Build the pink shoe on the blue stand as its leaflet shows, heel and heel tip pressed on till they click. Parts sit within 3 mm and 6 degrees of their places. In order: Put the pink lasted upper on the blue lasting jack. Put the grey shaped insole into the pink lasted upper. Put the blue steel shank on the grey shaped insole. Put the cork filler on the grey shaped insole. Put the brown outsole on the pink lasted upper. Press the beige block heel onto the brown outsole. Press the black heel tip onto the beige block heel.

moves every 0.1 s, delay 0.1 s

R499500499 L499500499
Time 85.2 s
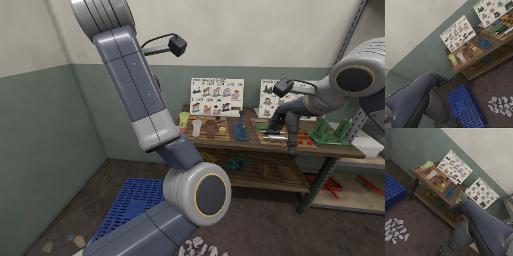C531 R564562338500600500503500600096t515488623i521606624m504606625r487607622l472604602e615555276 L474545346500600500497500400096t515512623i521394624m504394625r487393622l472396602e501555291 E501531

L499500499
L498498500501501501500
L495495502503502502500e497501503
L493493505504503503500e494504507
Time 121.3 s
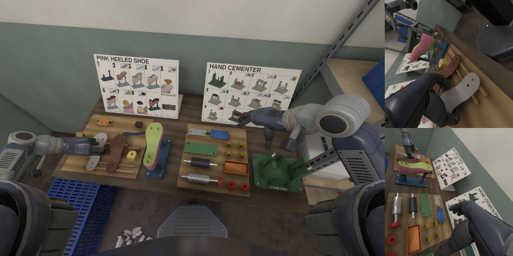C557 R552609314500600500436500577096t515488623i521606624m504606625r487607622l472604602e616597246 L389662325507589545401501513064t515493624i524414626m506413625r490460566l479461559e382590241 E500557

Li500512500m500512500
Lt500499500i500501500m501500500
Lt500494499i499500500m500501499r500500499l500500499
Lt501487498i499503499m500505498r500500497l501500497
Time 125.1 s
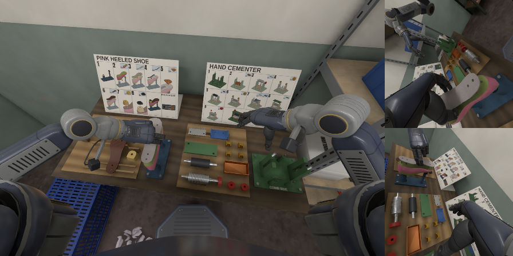C557 R552609314500600500436500577096t515488623i521606624m504606625r487607622l472604602e615597246 L462624319506589545401501512046t515484624i524424625m507421625r490458556l478458551e376576251 E500557

L499505498
L500505499
L501504500
hold
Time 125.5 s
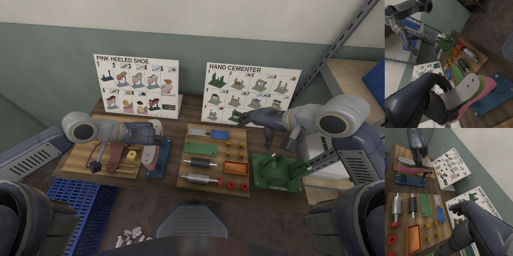C557 R552609314500600500436500577096t515488623i521606624m504606625r487607622l472604602e615597246 L462626319504589546401499510046t515484624i524424625m507421625r490458556l478458551e377577250 E500557

L500501499
L499501499
hold
L500500498
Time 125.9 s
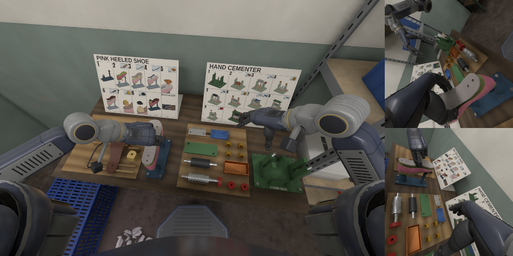C557 R552609314500600500436500577096t515488623i521606624m504606625r487607622l472604602e615597246 L462627319504589546401499510046t515484624i524424625m507421625r490458556l478458551e377577250 E500557

L500501498
hold
L501501499
L501500499
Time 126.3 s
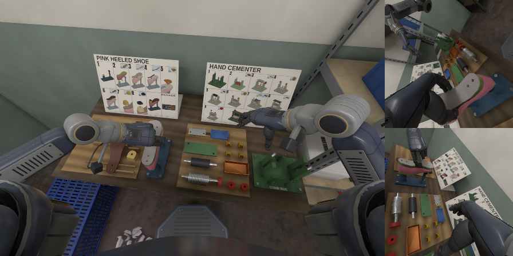C557 R552609314500600500436500577096t515488623i521606624m504606625r487607622l472604602e615597246 L462627319504589546401500510046t515484624i524424625m507421625r490458556l478458551e377577250 E500557

hold
hold
hold
L500503499500501500500
L500507499499501500500
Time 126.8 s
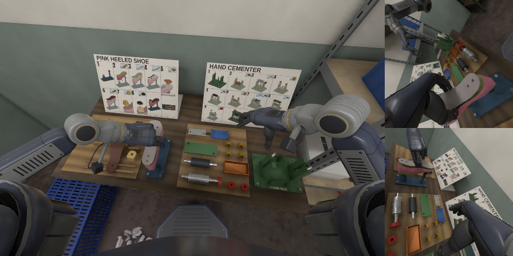C557 R552609314500600500436500577096t515488623i521606624m504606625r487607622l472604602e615597246 L462627319504589546401500510046t515484624i524424625m507421625r490458556l478458551e377577250 E500557

L500507499
L500505499
L500502499500502500500
L501500499500504500500
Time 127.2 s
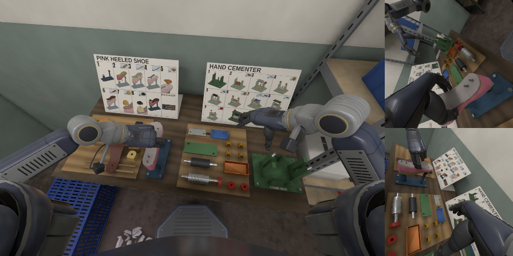C557 R552609314500600500436500577096t515488623i521606624m504606625r487607622l472604602e615597246 L462630319505589545401500511046t515484624i524424625m507421625r490458556l478458551e377579250 E500557

hold
L501499499
hold
hold
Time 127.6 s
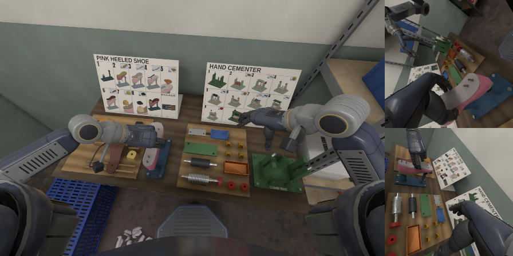C557 R552609314500600500436500577096t515488623i521606624m504606625r487607622l472604602e615597246 L462630319506589544401500515046t515484624i524424625m507421625r490458556l478458551e377579251 E500557

Lt502482497m499509499r500499500
hold
Lt501486498i499505500m500507499
Lt500495499i500502500m500502499r500501500
L500499498t500501500i500499500m500499499
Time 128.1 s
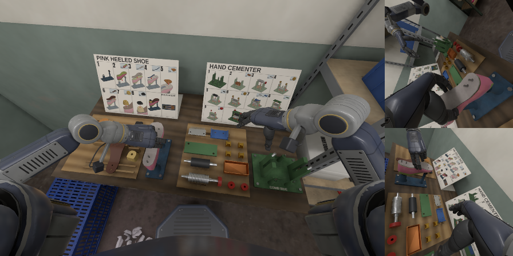C557 R552609314500600500436500577096t515488623i521606624m504606625r487607622l472604602e615597246 L462630319506589544401500515046t516484624i524424625m506421626r490457556l478458551e377579251 E500557

L500498498t500502500i500498500m500498500
L500496499t500503500i500497500m500497500
L500490499t500504500i500496500m500496500
L499483500t500506500i500495500m500496500r500501504l500502504
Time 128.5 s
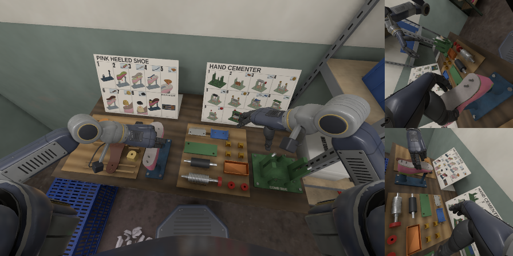C557 R552609314500600500436500577096t515488623i521606624m504606625r487607622l472604602e615597246 L462630319506589544401500515051t516486624i524421625m506418625r490458556l478458551e377579251 E500557

L491478507499499501500t500504500i500496500m500498500l500501503e497483508
L482477516496498503500r500501507l501502506e496480513
L471484527494497505500l501500503e498483517
L463492535492496505500i500499500r500501504l500500503e500484521
